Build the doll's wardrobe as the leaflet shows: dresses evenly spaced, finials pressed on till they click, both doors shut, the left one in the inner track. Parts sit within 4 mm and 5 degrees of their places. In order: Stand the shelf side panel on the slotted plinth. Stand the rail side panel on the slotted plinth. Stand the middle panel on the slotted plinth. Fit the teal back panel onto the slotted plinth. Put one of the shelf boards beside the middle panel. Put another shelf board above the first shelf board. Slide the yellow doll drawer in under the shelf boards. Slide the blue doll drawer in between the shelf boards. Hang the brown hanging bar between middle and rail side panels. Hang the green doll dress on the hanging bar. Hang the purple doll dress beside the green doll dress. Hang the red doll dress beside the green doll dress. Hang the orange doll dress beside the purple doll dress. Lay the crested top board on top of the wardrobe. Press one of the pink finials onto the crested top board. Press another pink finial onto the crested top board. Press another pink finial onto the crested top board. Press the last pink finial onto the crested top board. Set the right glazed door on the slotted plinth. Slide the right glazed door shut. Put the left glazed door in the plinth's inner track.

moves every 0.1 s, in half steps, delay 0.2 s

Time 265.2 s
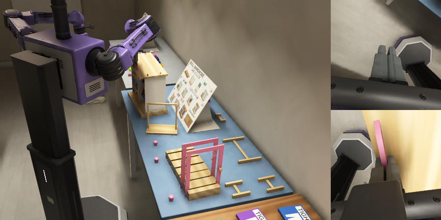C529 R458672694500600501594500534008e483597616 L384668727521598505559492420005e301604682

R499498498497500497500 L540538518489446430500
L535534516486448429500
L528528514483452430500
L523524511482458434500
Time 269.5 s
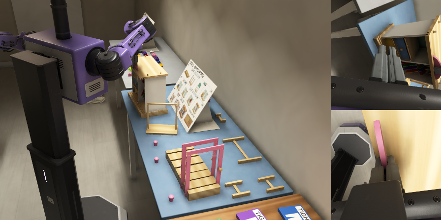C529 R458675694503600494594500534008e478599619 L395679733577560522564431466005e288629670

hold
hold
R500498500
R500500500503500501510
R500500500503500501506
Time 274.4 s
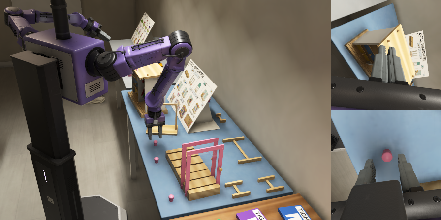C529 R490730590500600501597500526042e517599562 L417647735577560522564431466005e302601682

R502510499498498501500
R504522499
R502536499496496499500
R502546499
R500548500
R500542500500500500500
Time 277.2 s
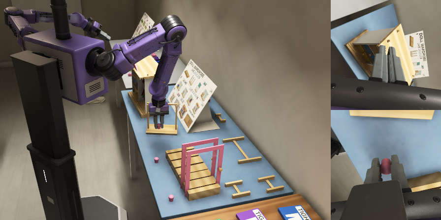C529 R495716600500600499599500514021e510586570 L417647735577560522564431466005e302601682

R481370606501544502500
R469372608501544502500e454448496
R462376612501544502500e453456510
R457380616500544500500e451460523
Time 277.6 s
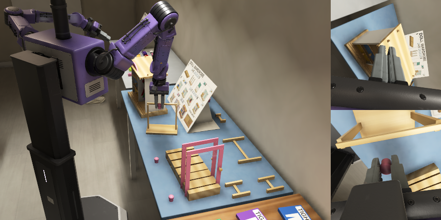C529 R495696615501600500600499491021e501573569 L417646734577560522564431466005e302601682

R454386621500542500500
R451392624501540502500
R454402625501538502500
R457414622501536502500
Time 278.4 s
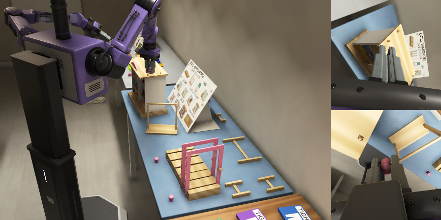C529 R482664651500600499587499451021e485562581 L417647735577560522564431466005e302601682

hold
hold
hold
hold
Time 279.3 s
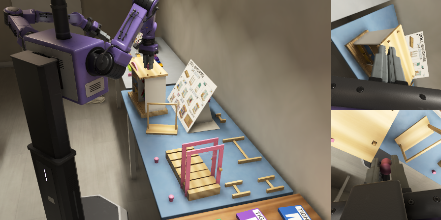C529 R481662657500600500586500449021e483563587 L416646736577560523564431466005e302601683

B559503550
R500502506 B564503556
B566503556
B565503555
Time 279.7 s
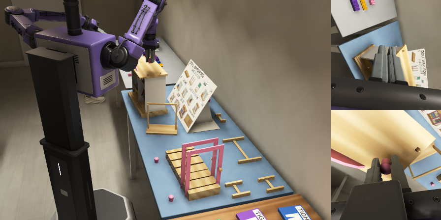C529 R481662685500600499591500460021e492563615 L408647755573560532568431474005e300601688

L497498499 B560503553
B552502545
B541502535
B529501524
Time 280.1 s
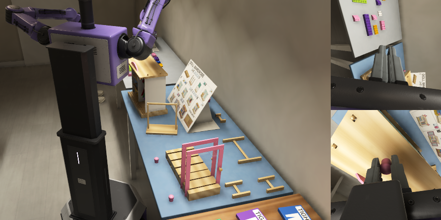C529 R477662722500600499597500475021e498563654 L393647779567560543571431485005e297601696

R499496490502500499500 L501494491 B514501512
R501496489 L503494491
R503496491
hold
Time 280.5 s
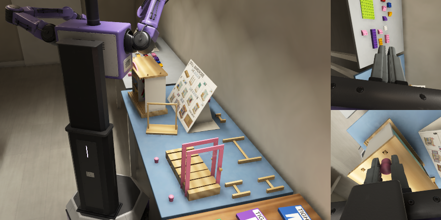C529 R472662740500600499598500482021e499563673 L384647791564560548572431491005e295601700

hold
hold
hold
hold
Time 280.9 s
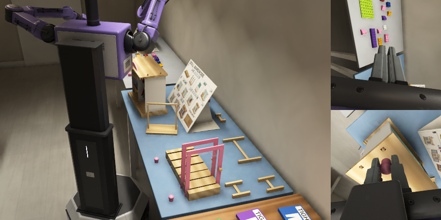C529 R473662738500600500598500482021e499562672 L385646789564560548572431490005e296601700

hold
hold
hold
hold
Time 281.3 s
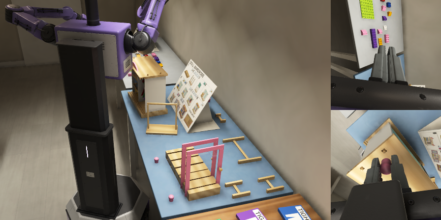C529 R472662738500600499598500482021e499562672 L385646790564560548572431491005e296601700

R498510501
R496520499
R496534499
R498540501
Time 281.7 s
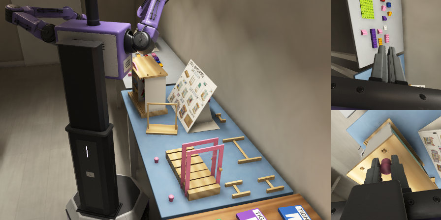C529 R472662738500600499598500482021e499563673 L385647790564560548572431491005e296601700

R498534501
hold
R500508500
hold
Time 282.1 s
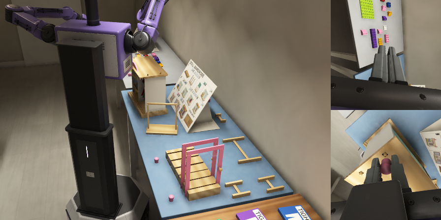C529 R472667738500600499598500482021e498564675 L385646790564560548572431491005e296601700

hold
hold
R499510503
R499522503
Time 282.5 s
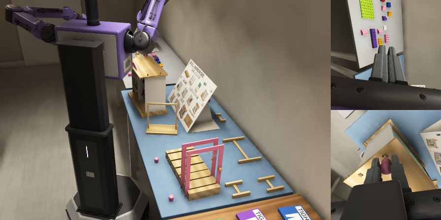C529 R472668738500600499598500482021e498564676 L385646790564560548572431491005e296601700

R499528503
R498530501
R500526500
R500526500
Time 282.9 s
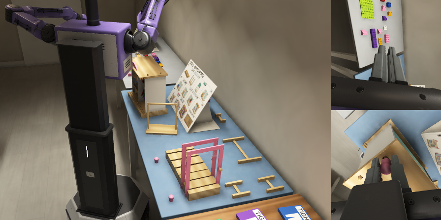C529 R472671739500600499598500482021e498565677 L385646790564560548572431491005e296601700

R500524500
R500522500
R501524497498500501500
hold
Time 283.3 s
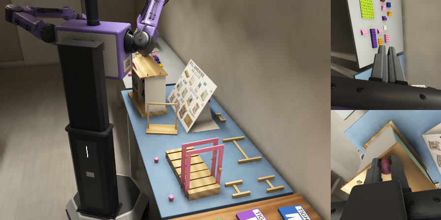C529 R471674739500600500598500482021e497566679 L385646789564560548572431491005e296601700

hold
hold
hold
hold
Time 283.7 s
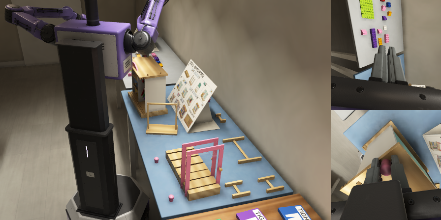C529 R471675739500600500598500482021e497567680 L385646789564560548572431491005e296601700

R501510497
R501504497
R500500500
R500494500
hold
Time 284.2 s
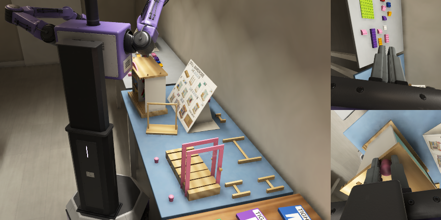C529 R472675739500600500598500482021e497567679 L385646789564560548572431491005e296601700

hold
hold
R501496497
R499500498500500500514
hold
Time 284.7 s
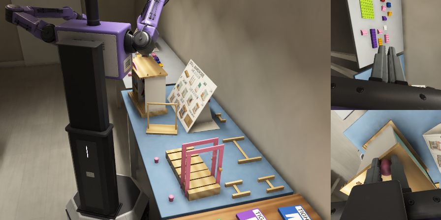C529 R472675739500600499598500482021e497567679 L385646790564560548572431491005e296601700

hold
hold
hold
hold
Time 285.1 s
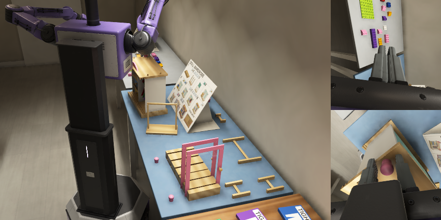C529 R471675739500600499598500482035e497567679 L385646790564560548572431491005e296601700

hold
hold
R501500497
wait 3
R500482500
R500462500e511490482
R506442498500498500500
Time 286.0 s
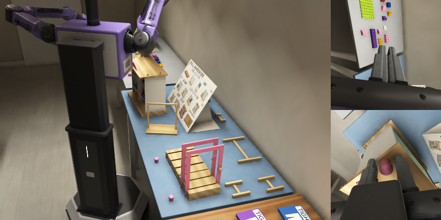C529 R472675739500600499598500482035e497567679 L385646790564560548572431491005e296601700

R515434495
R542444486500494500500
R572458476500490500500
R610472463500486500500
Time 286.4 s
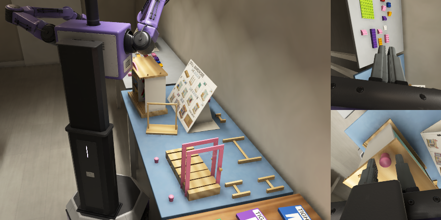C529 R472668738500600499598500483035e499565676 L385647790564560548572431491005e296601700

R639480455500482500508e588506424
R658482449500480500500e597516412
R665484444500478500500e596524409
R669488443500478500500e589532407
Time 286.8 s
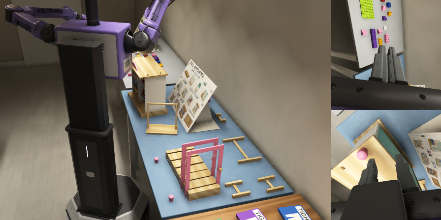C529 R486662734500600500599500489043e508563666 L384647790564560548572431491005e296601700

R669494443500478500500e582538411
R669500443499478498500e573546416
R669506445499478498500e567552423
R671512444499478498500e560558429
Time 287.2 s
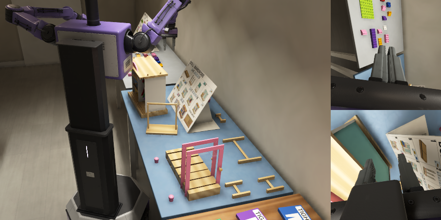C529 R512660726499600500600501500043e523567652 L385646790564560548572431491005e296601700

R671518444499478498500e555562437
R669526445499478498500e550564447
R664534447499478498500e545566457
R647554453499480498500e542568473
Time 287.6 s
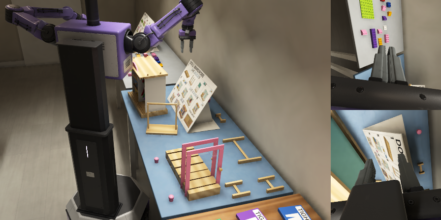C529 R538661719499600500599501512043e534576640 L385646790564560548572431491005e296601700

R624576460499484498500e537568490
R590606474e534568506
R561628486499494498500e530570521
R536642494e524562534
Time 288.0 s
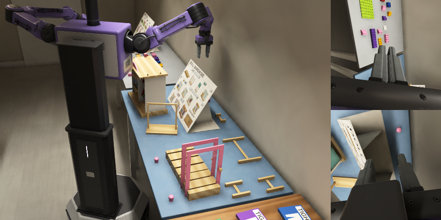C529 R562668712499600500597501523043e540587635 L385646790564560548572431491005e296601700

R523648499e519560544
R515644501e515556550
R514638504e510554554
R511630502e507552557
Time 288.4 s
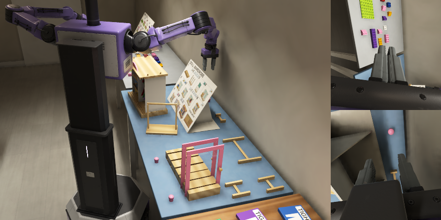C529 R569688710499600500597501526043e545597639 L385646790564560548572431491005e296601700

R509626503e503554558
R509624503e499556559
R508622504e496562558
R508608504
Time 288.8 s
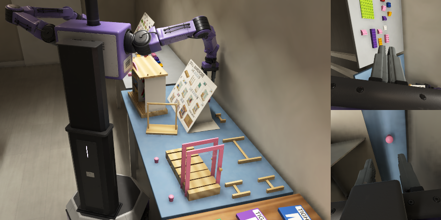C529 R571709710499600499597501526043e546605648 L385646790564560548572431491005e296601700

R506588504
R503556503
R501530502
hold
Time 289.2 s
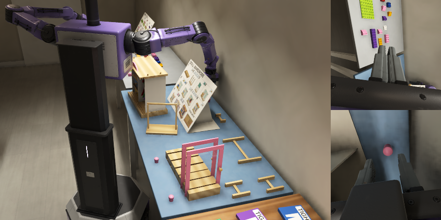C529 R573726711499600499597501526043e545614656 L385646790564560548572431491005e296601700

hold
hold
hold
hold
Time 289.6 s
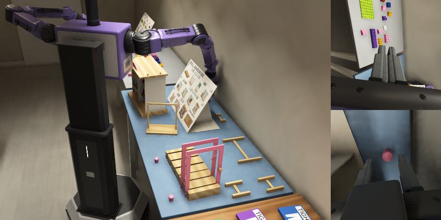C529 R573730711500600500597500526043e544616658 L385646790564560548572431491005e296601700

R503510501
R504520501
R504536501
R504546499
R503548501
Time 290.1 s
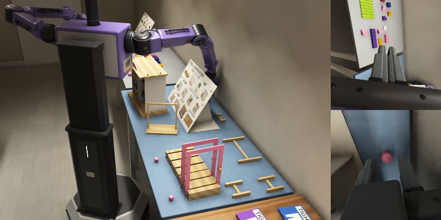C529 R573732711500600500597500526043e544617659 L385646790564560548572431491005e296601700

R500542500
R500528500
hold
hold
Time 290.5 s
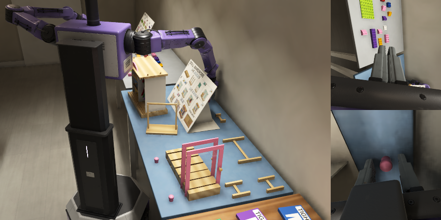C529 R574739711500600500597500526043e543622662 L385646790564560548572431491005e296601700

hold
hold
R500500500498500501460
R500500500498500501460
R500500500500500500461
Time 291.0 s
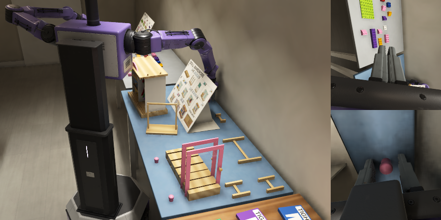C529 R574740711500600500597500526043e543623663 L385646790564560548572431491005e296601700

hold
hold
hold
R500480500
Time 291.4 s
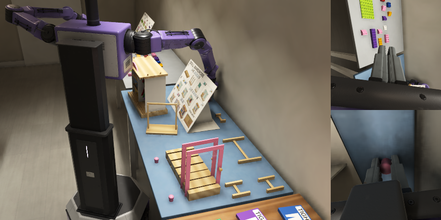C529 R574740711500600500597500526021e543624663 L385646790564560548572431491005e296601700

R500456500
R500426500
R495402497e514434453
R492372496e514422436
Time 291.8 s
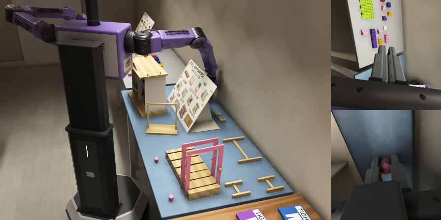C529 R574736711500600500597500526021e543622662 L385647790564560548572431491005e296601700

R490346495e511416420
R488328496e507418413
R487320494e500426413
R485316494e494434420
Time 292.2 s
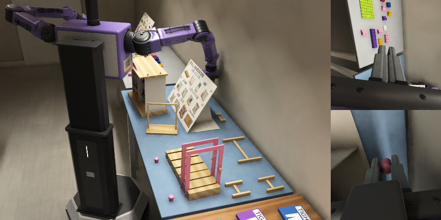C529 R573717711500600501597500526021e545610653 L385646790564560548572431491005e296601700

R485316494e487436430
R482318496e481434443
R473324496496502499500e475430458
R450346502496504499500e471430470
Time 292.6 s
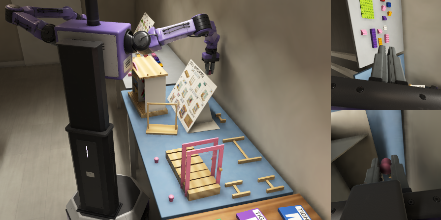C529 R571688711500600501597500526021e545599640 L385647790564560548572431491005e296601700

R423374509498508501500
R386412519498512501500
R355444528498516501500e461430511
R334466535498518501500e458432527
